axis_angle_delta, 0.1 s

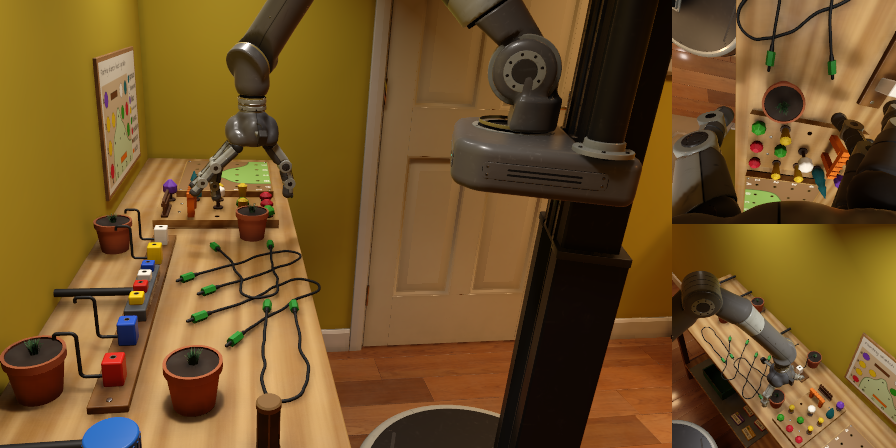R 584 -46 113, 0 0 -100, 87 50 0, 137, tips 0 -82 177, 30 124 157, 0 78 178, -30 121 161. Camera 190 1060 481, 17 -92 -35, -98 -20 6

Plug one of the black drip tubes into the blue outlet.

position: -0.1 0.2 0.5; rotation: -0.22 -0.67 -0.71 0.7; gripper: 12.0; thumb: 0.0 0.8 -0.1; index: 0.0 0.0 0.0; middle: 0.0 -1.1 0.0; ring: 0.0 0.4 -0.4
